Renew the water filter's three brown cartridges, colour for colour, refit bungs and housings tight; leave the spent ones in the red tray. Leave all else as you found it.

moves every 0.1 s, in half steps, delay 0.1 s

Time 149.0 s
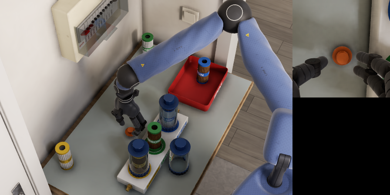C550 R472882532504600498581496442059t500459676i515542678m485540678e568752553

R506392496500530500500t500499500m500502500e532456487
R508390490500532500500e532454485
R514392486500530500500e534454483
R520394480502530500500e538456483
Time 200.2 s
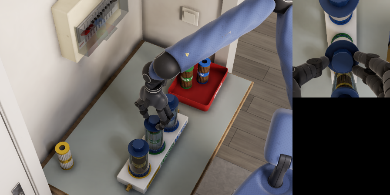C550 R497842510500600500586500449046t500465676i515534678m485534678e599718538

R500498494500400500500
R502498496500400498500e503478474
R500498496502398500500
R500498496502398500500
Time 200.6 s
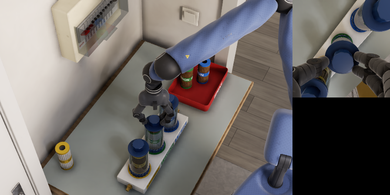C550 R497841509500600500598500520046t500465676i515534678m485534678e599714532

R502498496500400500500e503480474
R502498498500400498500
R502498496500398500500
R502498496500398500500e501482474
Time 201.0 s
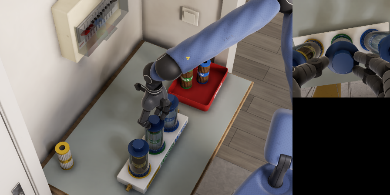C550 R498842509500600500559500581046t500465676i515534678m485534678e600709525

R502498498502400500500
R502496498502400500500
R500498498500412498500e499486474
R500498500500448498500
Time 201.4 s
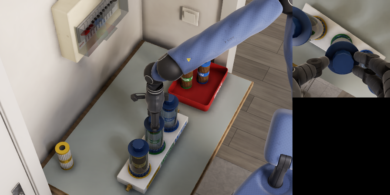C550 R498842509500600500491500600046t500465676i515534678m485534678e600704519

R500498498500482500500
hold
hold
Rt500505500i500495500m500495500
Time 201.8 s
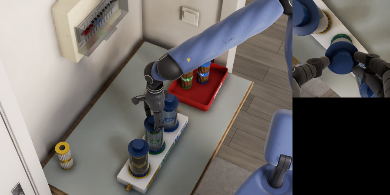C550 R498841509500600500476500597046t500465676i515534678m485534678e600703517

Rt500510500i500490500
Rt500504500i500496500
Rt500504500i500500501m500495500
Rt500507498i500494498m500495499
Rt500519493i500484495m500486496
Rt500522492i500481494m500484495
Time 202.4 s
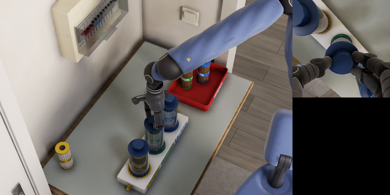C550 R498841509500600500476500597035t500471676i515529678m485529678e600703517

Rt500522492m500483495
R498496498500512500500
R498498496500548500500
R498498496500584500500m500484495
R498498496500600500500t500522492i500481495m500483495e499520534
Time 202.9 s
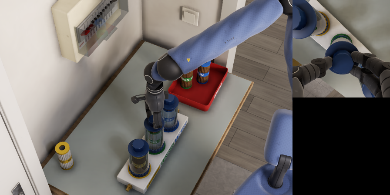C550 R498842509500600500490500600032t500473676i515528678m485528678e600704519

R498498496500602502500t500526489i500478493m500480493
R498498496500600502500t500529488i500476492m500478492e499522532
R500498496500600500500t500528488
R498498496498602500500i500477492m500479493
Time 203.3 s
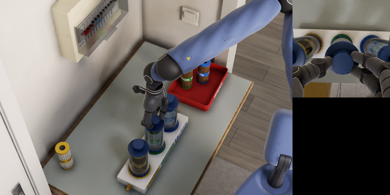C550 R498842509500600500559500581032t500473676i515527678m485527677e600708525

R498498496498602502500e499524534
R500498496500602502500
R500498496500600500500t500527488i500478492
R498498496498600500500e497526532
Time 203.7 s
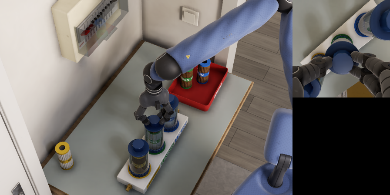C550 R498842510500600501598500520032t500473676i515527678m485527677e599713531

R500498496498602502500
R500498496500602502500
R500498496500600502500e499526526
R500498496500600500500
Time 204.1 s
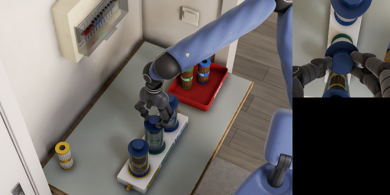C550 R498842510500600500586500449032t500473676i515527677m485527677e599718538

R500498496500602500500e498524524
R500498496500602502500t500529488
R500498496500600502500e501524526
R500498496500600502500
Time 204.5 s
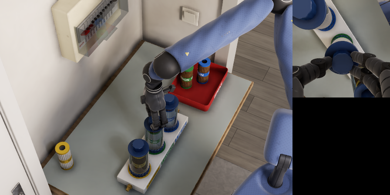C550 R498842510500600500530500405032t500472676i515527677m485527677e599723542

R500498496500602500500e496522522
R500498496500602500500
R500498496500600500500e496522520
R500498496500600502500
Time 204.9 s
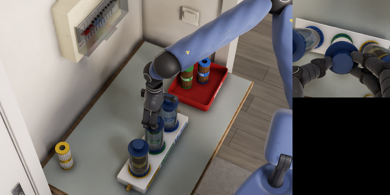C550 R498842511500600500458500409032t500473676i515527677m485527677e598727547

R500498496500602502500e498522520
R500498496500602500500
R500498494500602500500
R500498494500596500500e498520516
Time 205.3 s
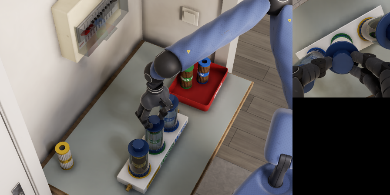C550 R499842510500600500408500460032t500473676i515527677m485527677e598732550

R500498496500564500500
hold
Rt500527489i500479493m500481493
Rt500521492i500484495m500485495
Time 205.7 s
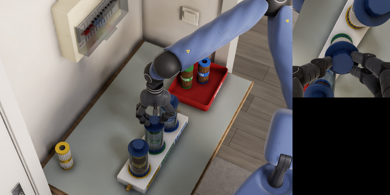C550 R499842510500600500400500506032t500473676i515527677m485527677e597734552

Rt500516495i500488497m500489497
Rt500506498i500495499m500496499e504494496
Rt500499500i500501500m500501500e506484488
R500498496502496500500t500498500i500502500m500502500e506480484
R500496496502490500500t500497500i500503500m500503500e506480486
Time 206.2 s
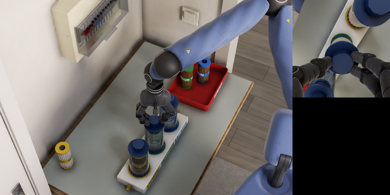C550 R499842510500600500400500506034t500471676i515528678m485528678e597732551

R498496498500462500500t500497500i500503500m500504500e508482486
R498498498500426500500t500495500i500504500m500504500
R498498498500406500500e506484486
R498498498502400500500
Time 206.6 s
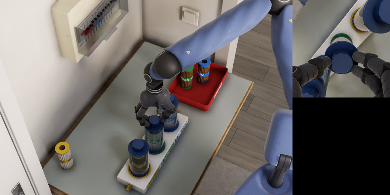C550 R498842510500600500402500478042t500467676i515532678m485532678e598728547

R498496498502402500500
R498498498500408498500
R498498496500410498500
R496500496502404500500
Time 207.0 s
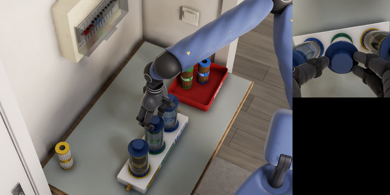C550 R498842510500600500440500420046t500465676i515534678m485534678e599725544

R498498496502400500500
R498496496500400500500e502482482
R498498496500400498500
R498498496502398500500
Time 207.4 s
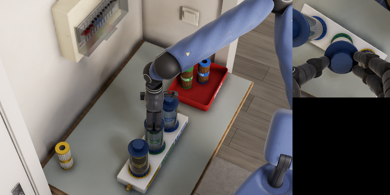C550 R498842510500600500506500400046t500465676i515534678m485534678e599721541

R498498494502398500500e502480478
R500498494500400500500
R500498494500400498500e502480476
R500498496500398498500
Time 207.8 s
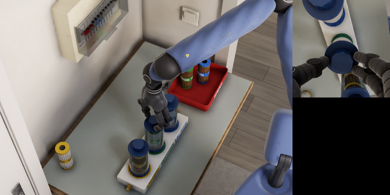C550 R497842510500600500572500430046t500465676i515534678m485534678e599717536

R498498494502398500500e501478472
R500496496502400500500
R502496496500400500500e503478474
R500498496500400500500
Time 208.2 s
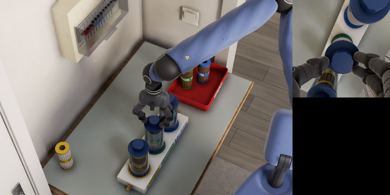C550 R498842509500600501600500496046t500465676i515534678m485534678e599712530

R500498496500398500500
R502498496500398500500e501482472
R502498496502400500500
R502498496502400500500
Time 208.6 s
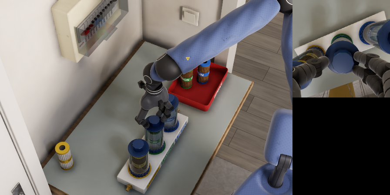C550 R498842509500600500577500564046t500465676i515534678m485534678e600707524

R502496498500398498500e499482470
R502498500500398498500
R500498498502400500500
R500498498500418500500e497486474
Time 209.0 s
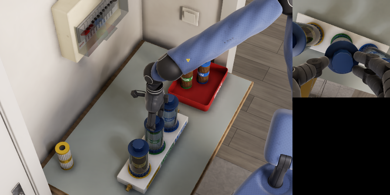C550 R498842509500600500514500599046t500465676i515534678m485534678e600703517

R500498498500456500500
hold
hold
R500498496
